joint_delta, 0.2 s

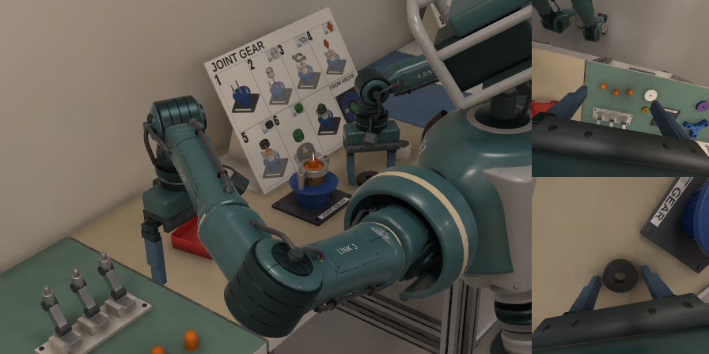R joints 98 57 -112 106 -90 74 -87, 440 -274 16, -1 0 -100, 70 71 0, 71. L joints 23 110 1 120 119 -102 29, 291 395 252, 0 0 -100, 0 100 0, 110. Torso joints 361. Base. Camera -476 1090 964, 58 -65 -50, -76 -65 -4

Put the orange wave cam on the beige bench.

R510503506504508513499500 L501500499500500500500500
